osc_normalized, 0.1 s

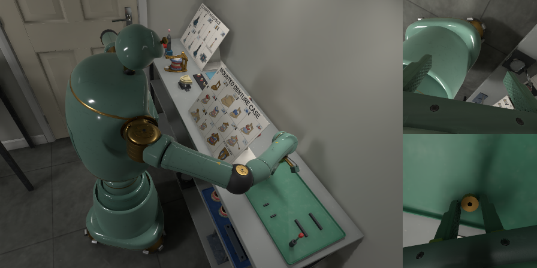R 594 -333 873, -1 -1 -100, -84 -54 1, 31. L 113 339 650, -8 -26 -96, 96 24 -15, 110. Base. Camera 9 -763 1744, 32 61 -72, 93 -36 11

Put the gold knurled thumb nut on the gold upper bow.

[0.000, 0.000, 0.000, 0.000, 0.000, 0.000, 1.00, 0.000, 0.000, 0.000, 0.000, 0.000, 0.000, -1.00, 0.000, 0.000, 0.000]
